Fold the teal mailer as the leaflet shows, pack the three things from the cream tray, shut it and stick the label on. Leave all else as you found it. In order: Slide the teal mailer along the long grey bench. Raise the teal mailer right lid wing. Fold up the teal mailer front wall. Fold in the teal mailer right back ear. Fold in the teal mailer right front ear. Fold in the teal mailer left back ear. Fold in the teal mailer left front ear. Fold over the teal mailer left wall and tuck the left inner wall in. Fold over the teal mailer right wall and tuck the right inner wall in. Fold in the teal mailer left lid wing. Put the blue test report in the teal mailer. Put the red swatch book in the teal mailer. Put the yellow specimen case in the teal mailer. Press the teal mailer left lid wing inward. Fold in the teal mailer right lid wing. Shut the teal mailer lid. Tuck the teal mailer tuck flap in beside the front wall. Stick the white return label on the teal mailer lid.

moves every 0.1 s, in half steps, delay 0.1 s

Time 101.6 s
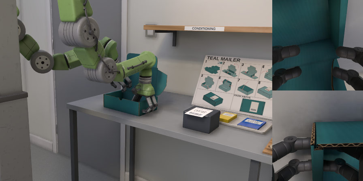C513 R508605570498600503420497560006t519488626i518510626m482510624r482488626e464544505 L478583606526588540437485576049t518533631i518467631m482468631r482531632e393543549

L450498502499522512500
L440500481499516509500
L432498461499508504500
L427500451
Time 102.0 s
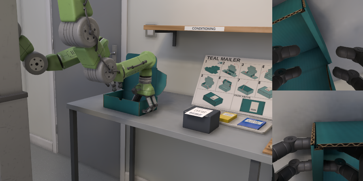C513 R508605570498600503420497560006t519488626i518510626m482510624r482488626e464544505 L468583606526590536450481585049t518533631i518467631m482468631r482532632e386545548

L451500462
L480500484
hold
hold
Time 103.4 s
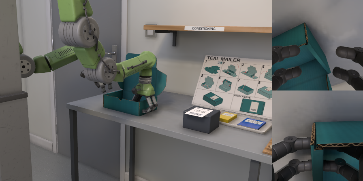C513 R508605570498600503420497560006t519488626i518510626m482510625r482488626e464544505 L455582601526591533456480587049t518533631i518467631m482468631r482532632e376547542

R493502496t500498500 L403464565492548512500
R495498497t500497500i500502500m500502500r500498500 L404464563492548512500
R497492498t500497500i500503500m500503500r500497500 L407466563492548512500
R503482502t500491503i500511502m500510503r500490502 L407466563492548512500
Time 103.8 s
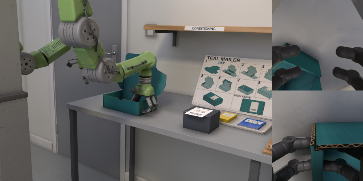C513 R507605569498600503420497559009t519486626i518511626m482511625r482486626e464544505 L436575614529594518489485598049t518533631i518467631m482468631r482532632e374544546

R506468509t500485503i500517503m500516504r500484503 L406466564494550513500
R512452515t500483508i500521510m500521511r500480511 L406464564492550512500
R514440522t500484512i500521517m500522517r500479518 L406464564492548512500
R519434525t499480517i500521517m500522517r500481516 L409464564492548512500
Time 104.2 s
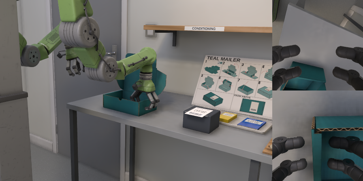C513 R509599571498600503420497559038t519472630i518527630m482526630r482472631e466543506 L417568627526597503525490596049t518533631i518467631m482468631r482532632e375536558

R519430522t499481512i500516510m500517510r500481509e514486522 L411468561494548513500e494414566
R518418505t499481506i500518504m500518504r500482503e510494517 L426472549495540511500e493416553
R518402491498500499500t500486501i500514501m500514501r500486501e513494513 L446478534497530508500e495434540
R520392482497500498500 L470488516499516504500
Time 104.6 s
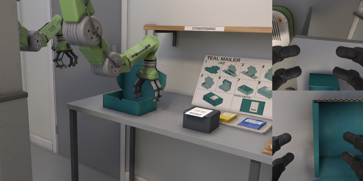C513 R513584575498600503420497559085t518449647i518550646m482550646r482448647e470539512 L399562639518598491554498584049t518533631i518467631m482468631r482532632e373520571

R520392475 L489494502501506503500
R514410454496502499500
R507434432
R501466416498500499500 L499500497
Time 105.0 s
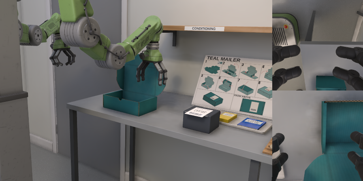C513 R516564570500600502420499560104t519440646i518560647m482560647r482440647e472530512 L396560641515598489560500580049t518533631i518467631m482468631r482532632e373516574

R498488417
R498500443
R498502477497500501500
hold
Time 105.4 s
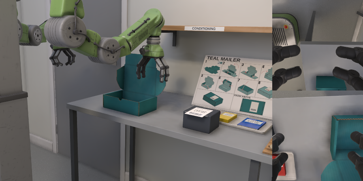C513 R516559555501600502420499560104t519440646i518560647m482560647r482440647e467526502 L395560641515598489560500580049t518533631i518467631m482468631r482532632e373516574

R500502500
hold
hold
R497498493
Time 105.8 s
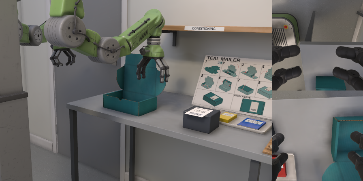C513 R517560555500600501420500560104t519440646i518560647m482560647r482440647e467525502 L396561642515598489560500580049t518533631i518467631m482468631r482532632e373516574

R498498492 L499496494
R497500493
R498500496 L499498497
hold
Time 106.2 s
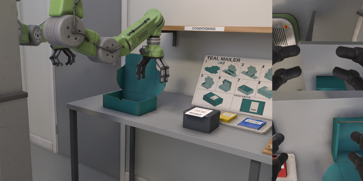C513 R516559554500600501420500560104t519440646i518560647m482560647r482440647e467525501 L396560641515598489560500580049t518533631i518467631m482468631r482532632e373516574

hold
hold
R499498497 B501496500
B505486499
B509472498
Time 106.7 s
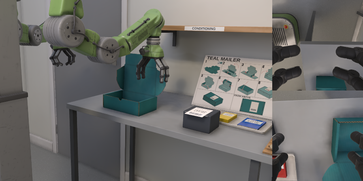C513 R516559554500600501420500560104t519440646i518560647m482560647r482440647e467525501 L396560641515598489560500580049t518533631i518467631m482468631r482532632e373516574

B513460497
B517450496
B520442495
B521438495
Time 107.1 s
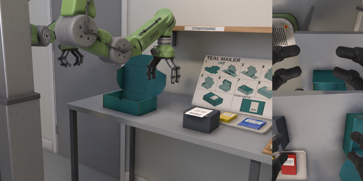C513 R531559549501600501420500560104t519440646i518560647m482560647r482440647e483525496 L411560637515598489561500580049t518533631i518467631m482468631r482532632e389516569

B520438495
B519441495
B517447496
B515455497
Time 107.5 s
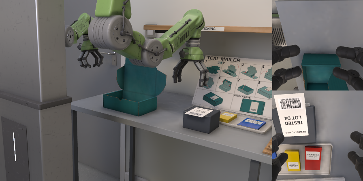C513 R559560538500600501421500562104t519440646i518560647m482560647r482440647e508525487 L440560628514598489562500579049t518533631i518467631m482468631r482532632e415516561

B512466497
B508478498
hold
hold
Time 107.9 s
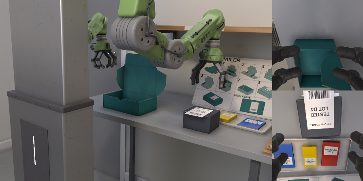C513 R575560532500600501422499562104t519440646i518560647m482560647r482440647e523525481 L457560623514598489562500578049t518533631i518467631m482468631r482532632e431516557

hold
hold
hold
hold
